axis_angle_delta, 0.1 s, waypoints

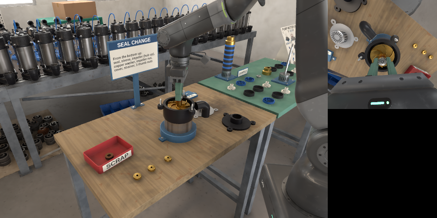R 460 -276 163, 0 0 -100, 8 100 0, 23. Camera 400 492 534, 13 -86 -49, -99 -15 -1

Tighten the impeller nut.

position: 0.0 0.0 0.0; rotation: 0.21 0.18 0.96 0.3; gripper: 3.4
